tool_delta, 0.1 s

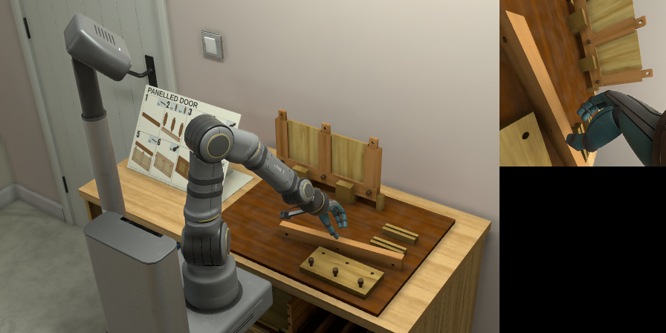R 161 1185 1514, 39 90 -19, 43 0 90, 34, tips 13 16 104, 20 63 105, 6 62 105. Base. Camera 1269, -3 54 84, 100 6 0

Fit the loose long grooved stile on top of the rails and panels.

R502499508502506507499t499501500i500500500m500500500 B500500500
